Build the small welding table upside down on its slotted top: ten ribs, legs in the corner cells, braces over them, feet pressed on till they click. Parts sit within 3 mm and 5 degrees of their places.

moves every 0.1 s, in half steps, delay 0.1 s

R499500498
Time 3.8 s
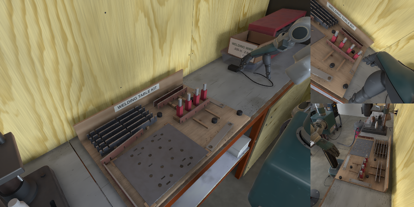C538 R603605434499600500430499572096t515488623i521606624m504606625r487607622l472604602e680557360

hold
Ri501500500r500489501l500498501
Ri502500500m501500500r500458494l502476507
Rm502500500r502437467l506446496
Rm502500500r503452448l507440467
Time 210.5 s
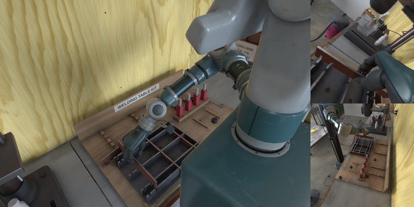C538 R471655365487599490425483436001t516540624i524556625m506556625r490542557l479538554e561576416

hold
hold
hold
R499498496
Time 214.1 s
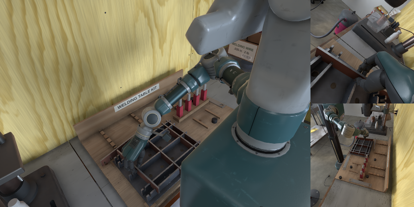C538 R470667363494600493429491430005t515538623i524558625m507558625r490542557l479538554e554583414

R484498513501502502500e497500499
R482500512
R486500507499502503500t500501500
hold
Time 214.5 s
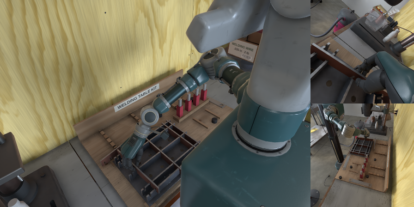C538 R468667366493600493429490430008t516535624i524558625m507558625r490542557l479538554e553583414

Rt499500500i500501500m500501500r500499504l500500503
Rt499499500
Rr500499504l500501503
Rt499504500i500496500m500495500r500499506l500501503
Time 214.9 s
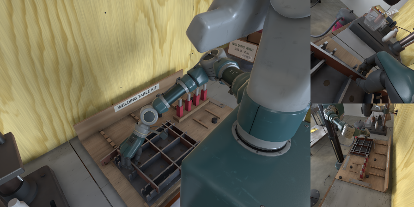C538 R467667367492599493429489431008t516535624i524558625m507559625r490541560l479538557e553584414

Rl500501503
R499498498501500502500t500505500i500496500m500495500
Rt500504499i499499500m499498499
Rt501512496i498495498m499495497r500501499l501500498
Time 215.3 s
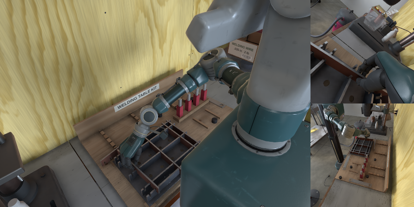C538 R467667367492599493429489431003t515537625i524556626m507555626r490540565l478539560e553584414

Rt502520492i497491496m499491495r500500497
Rt502522490i498490495m499489494r500500497l501500497
R499498496t502522490i498489495m499489494r500500497
Rt502521491i498489496r500500497l501500497
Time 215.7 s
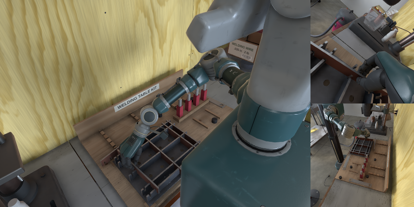C538 R467667367492599493429489431001t515539624i523555625m506555625r490540563l479539557e554584414

Rr500500497
Rr500500497l500500498
Rr500501497l500500498
R501496497
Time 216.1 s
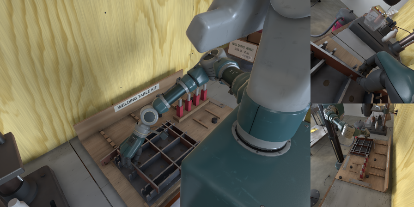C538 R467667367491599493429489431001t515539624i524555625m506555625r490540560l479539554e553584414

Rl500501498
Rr499501499
hold
hold
R502496499500502500500t501521491r500501499l500501499
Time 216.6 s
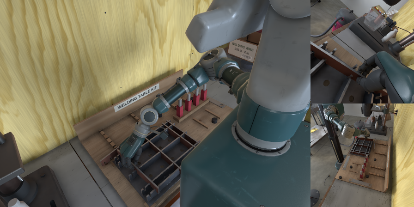C538 R467667367492599493429489431001t515539624i524555625m506555625r490541557l479540552e554584414

R504494502500504500500
R507494503502508499500
R508496504501508497500
R504500502499506498500
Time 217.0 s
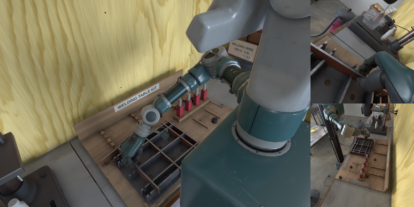C538 R468667367492599494426490434001t515539624i524555625m506555625r490542556l478541551e554582414

R503502501
R502506499
R501508497
R499510496
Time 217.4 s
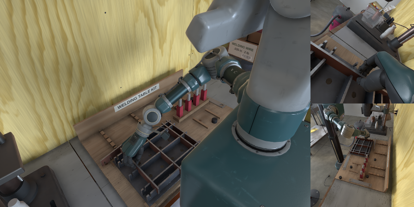C538 R469668368492599493425489435001t515539624i524555625m506555625r490542556l478541551e555583415

R499514496
R499514498
R499510498
R501504497
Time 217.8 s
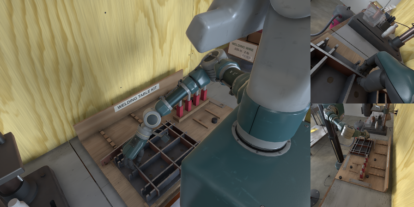C538 R469671368492599493425490435001t515539624i524555625m506555625r490542556l478541551e555585414

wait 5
R501498497
hold
hold
Rt500511496i499494498m500495498
R499498496t501500500i500499500m500499500
R499496496t500499500i500501500m500501500
Rt500499500i500502500m500502500
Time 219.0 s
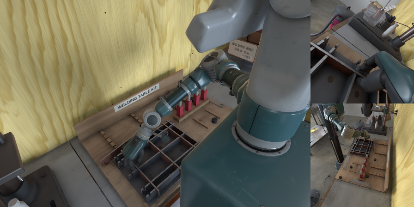C538 R469672368492599493425489435002t515538624i524555626m506555625r490542556l478541551e555586414

Rt500499500i500502500m500502500
Rt500498500i500503500m500503500
hold
Ri500502500r500499502l500499501
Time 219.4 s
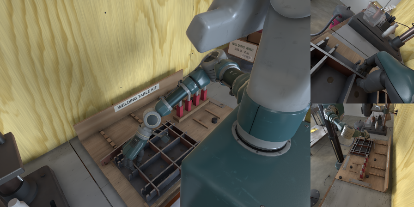C538 R469672368492599493425489435007t515536624i524558626m506558625r490542556l478541551e555585414

R501498497t500498500i500502500m500502500r500500504l500499503
R501484497500504500500t500493500i500507500m500507500r500499503e499480503
R499468498500510500500t500490500i500510500m500510500r500499506l501499506e498464504
R496466505502522499500e496446505
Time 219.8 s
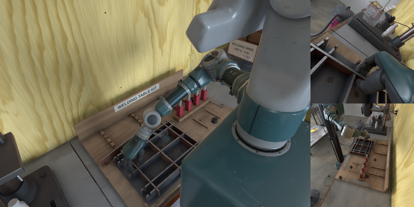C538 R468669368492599493423489437018t515530625i524563625m506564625r490541560l478540554e554581415

R493474514502532499500t500495500r500499504l500500503e495450503
R489482519500534500500r500500502l500500502
R486488522500536500500r500500502
R485492524500538500500e539550501
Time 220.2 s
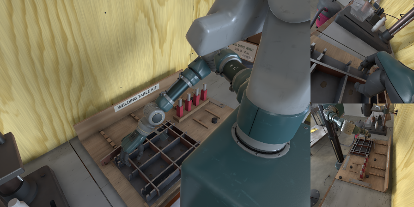C538 R466664372491599495412490455030t514524624i524570625m506569625r490540565l478539559e555575415

R486496526500538500500e541568497
R486498529501538502500m501501500e533556495
R483498528501538502500
R482496527500538500500
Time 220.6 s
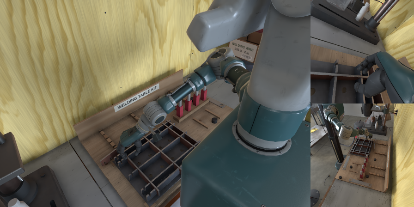C538 R464664378490599497403489478031t514524624i524570625m506570625r490540566l478539559e561585415

R484496527502538499500
R484496527503538501500
R484496527501538502500
R483496525501536502500
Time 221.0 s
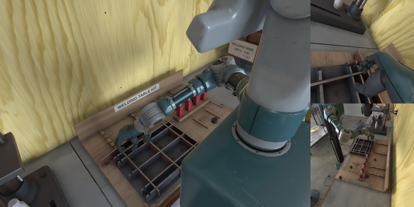C538 R460663384490599500401490506031t514524624i524570625m507570625r490540566l478539559e562592413

R483496525500536500500
R484496527500536500500
R484496527502538499500
R484498527502538499500e475512495
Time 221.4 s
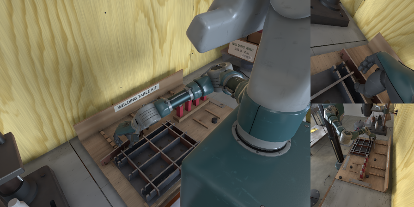C538 R456662391490599503406489532031t514524624i524570625m507570625r490540566l478539559e560597412

R483498525503536501500e472510494
R485502524501536502500e473514492
R487508520500534500500e472518490
R492514513502528499500e475516491
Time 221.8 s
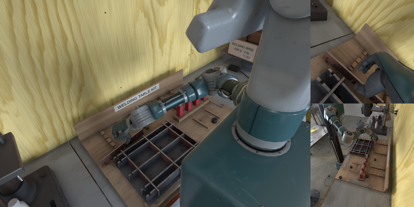C538 R453662397491599506419489557031t514524624i524570625m507570625r490540566l478539559e554600410

R496512505502520499500
R497506499
R501502497500504500500
hold
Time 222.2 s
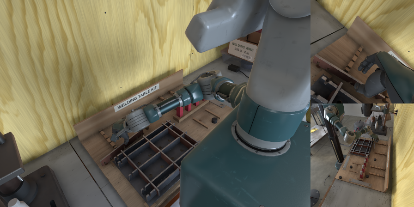C538 R452665400492599507428489569031t514524624i524570625m507570625r490540566l478539559e550603409

hold
R499512498t501503500i500497500m500497500
R498524497503498501500t501506500i500495500m500495500
R499528496i500495500m500495500
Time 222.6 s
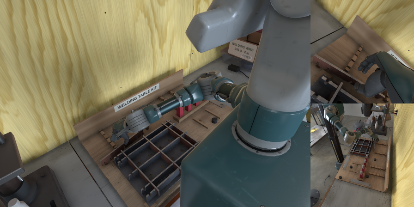C538 R452667400492599507428489569028t515525624i524568626m507569625r490540566l478539559e550605408

R501524497t500505500i500494500m500495500
R501522497t500504500i500494500m500495500
R499520496t500504500i500494500m500495500
R501512497t500504500i500494500m500494500
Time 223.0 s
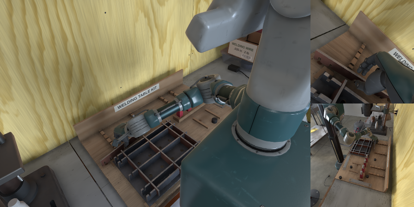C538 R452671400492599508428489568016t515531625i524561626m507563625r490540566l478539559e550607407

Rt500505500i500494500m500494500
Rt499505500i500494500m500494500
Rt499505500i500498500m500494500
Rt500504499i499496499m499498499
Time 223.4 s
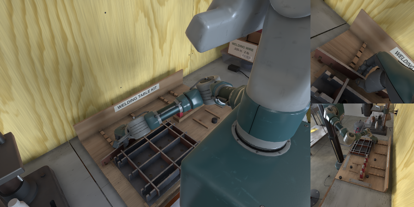C538 R452673400492599508428488568004t515536625i524555626m507555626r490540566l478539559e550608407

Rt501512496i498493497m499495497r500500498l501500499
Rt502520491i497489495m499491494r500500497l501500497
Rt503522490i497488494m499490494r500500497
Ri497488495r500500498l501499497
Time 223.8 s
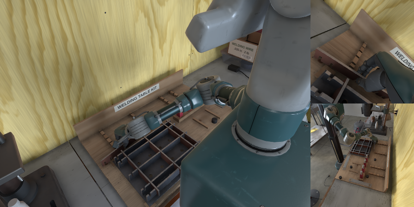C538 R452673400492599508428489569001t515538624i524554626m506554625r490540564l479539558e550608407

hold
Rl501499498
hold
hold
hold
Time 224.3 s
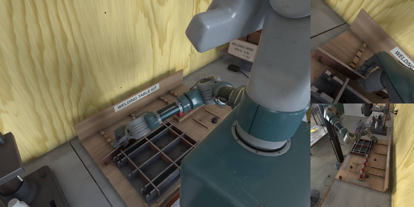C538 R452673400492599508428489568000t515538624i523554626m506554625r490540562l480538554e550608407

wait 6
R499496498
hold
hold
hold
R499474496
R499452496500498500500
